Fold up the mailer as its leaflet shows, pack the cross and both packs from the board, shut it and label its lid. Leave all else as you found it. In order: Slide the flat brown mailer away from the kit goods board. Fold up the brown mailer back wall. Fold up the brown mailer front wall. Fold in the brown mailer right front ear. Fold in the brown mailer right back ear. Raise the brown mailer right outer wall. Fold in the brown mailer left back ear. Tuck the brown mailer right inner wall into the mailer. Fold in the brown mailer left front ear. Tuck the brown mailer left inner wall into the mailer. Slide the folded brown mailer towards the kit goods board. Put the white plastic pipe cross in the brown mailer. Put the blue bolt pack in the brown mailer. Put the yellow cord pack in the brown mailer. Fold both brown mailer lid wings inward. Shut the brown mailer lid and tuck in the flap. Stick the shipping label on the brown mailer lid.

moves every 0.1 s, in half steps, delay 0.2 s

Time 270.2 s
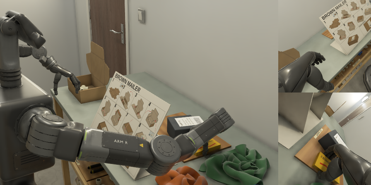C523 R563677527508599514451491587054t515512624i521581625m504580625r488580621l473579609e519633449 L418646604504598483402500478081t515501624i521405625m504405625r487405622l473407608e319588585

R497448488t500505500i500499500m500499500r499500500l500500501
R499416474498502499500t500515499i500496500m500497500r500499500l500502500
R500406460500504500500t501523497i500492499m500494499r500498500
R502400444500510500500t501523496i500489498m500493498
R502402434500516500500t501522496i500486498m500491498l500499500
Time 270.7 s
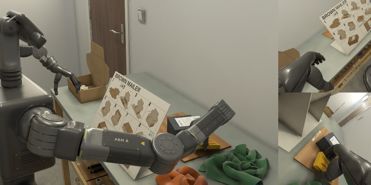C523 R563667524509599513452493587051t515513624i521579626m504580626r487577621l473576609e520629445 L418646604504598483402500478081t515501624i521405625m504405625r487405622l473407608e319588585

R499406424500526500500m500490498r500497500l500498500
R496416419500532500500i499485498e495470404
R488420416499538502500m501494499
R482424421499540502500r500497500
R472424431502540501500
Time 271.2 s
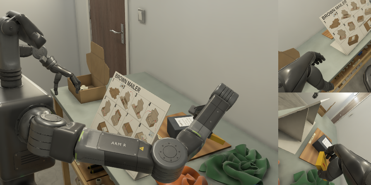C523 R563646508512599511469493595048t515515624i521579626m503577625r488572621l473574609e521623427 L418646604504598483402500478081t515501624i521405625m504405625r487405622l473407608e319588585

R465428441502540501500
R456428452500540500500
R450428460499542502500r500501500
R445428466499542502500
R447434468500540503500
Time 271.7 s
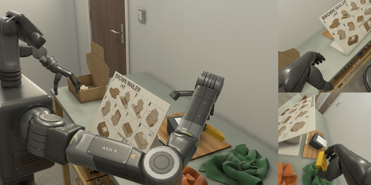C523 R555629493515599507502493600048t515515624i521579626m504577625r488570621l473574609e516616407 L418646603504598483402500478081t515501624i521405625m504405625r487405622l473407608e319588585

R464456478500526500500
hold
R498496499
hold
hold
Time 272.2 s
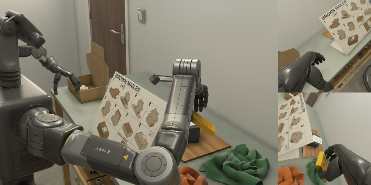C523 R547618487516599503524493597048t515515624i521579626m504577625r488571621l473574609e513611400 L418646603504598483402500478081t515501624i521405625m504405625r487405622l473407608e319588585

hold
hold
R498498499
hold
hold
R500498500
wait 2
R500494500 L500494500
R498482499e500492503 L500482500e497496500
R498464499e500484507 L498466499e494490501
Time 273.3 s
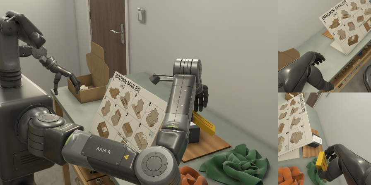C523 R547618487516599503524493597048t515515624i521579626m504577625r488571621l473574609e513611400 L418646603504598483402500478081t515501624i521405625m504405625r487405622l473407608e319588585

R497450498e500476513 L498452499501500498500e493482502
R498444499e501470516 L498444499e495476504
R498448499e499466512 L500448500e496474505
R500452500e498464509 L500452500e499472504
R500458500e497466508 L501460498e499472504
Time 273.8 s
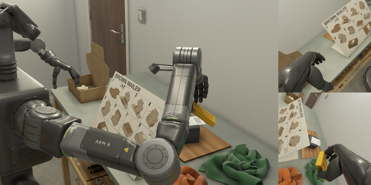C523 R546610487516599504524493597048t515515624i521579626m504577625r488571621l473574609e514607402 L418638603504598483402501478081t515501624i521405625m504405625r487405622l473407608e318585585

R502456501e497464508 L500454500e499468504
R503450500e497460508 L500450500e499464504
R502448501e498458509 L500446500e500460503
R501454498e498462506 L500454500e502462504
R500456500e498464509 L503456500e502464504
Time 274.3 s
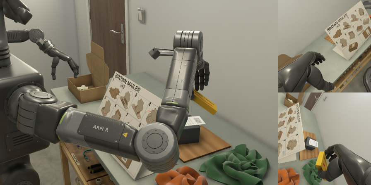C523 R546598487516599503524493597048t515515624i521579626m504577625r488571621l473574609e513598404 L418626603504598483402501478081t515501624i521405625m504405625r487405622l473407608e317578586

R502454501e498462509 L503454500e502462504
R502456501e498462506 L501456498499500502500e502456504
R502466501e498468503 L500466500e502456501
R500482500e499486504 L500482500e502472501
Re499502504
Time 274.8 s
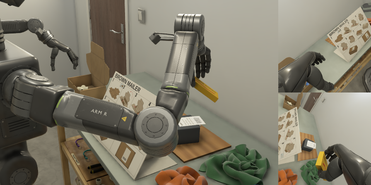C523 R547587487516599503524493597048t515515624i521579626m504577625r488571621l473574609e513589406 L418615603504598483402500479081t515501624i521405625m504405625r487405622l473407608e317569587

hold
hold
hold
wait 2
B500504500
B501509499
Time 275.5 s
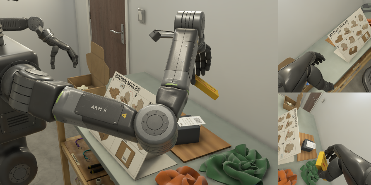C523 R547586488516599503524493597048t515515624i521579626m504577625r488571621l473574609e512587407 L418614604503598483402500479081t515501624i521405625m504405625r487405622l473407608e318565587

B501515498
R496496505 B501520497
B501526496
B502532496
B502537495
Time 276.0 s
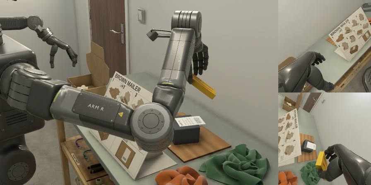C523 R544586491515599503524493597048t515515624i521579626m504577625r488571621l473574609e509587411 L416613607503598483402500479081t515501624i521405625m504405625r487405622l473407608e315564592

B503541494
B503546493
B503550493
B503554493
B504559492
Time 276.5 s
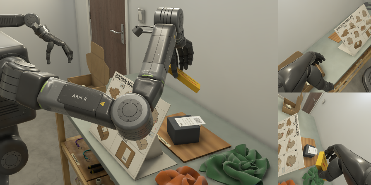C523 R534585504516599503526493596048t515515624i521579626m504577625r488571621l473574609e497587425 L408613623503598483402500481081t515501624i521405625m504405625r487405622l473407608e307564610

B504561492
B504564491
B504566491
B505569491
B505570491
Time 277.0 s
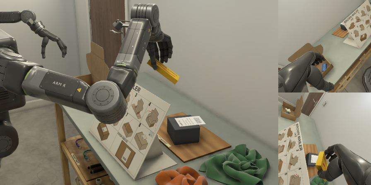C523 R520585523516599503529493596048t515515624i521579626m504577625r488571621l473574609e479587447 L396613645503598483401500483081t515501624i521405625m504405625r487405622l473407608e294565637

B505570490
B504569490
B505571490
B505570491
B505569491
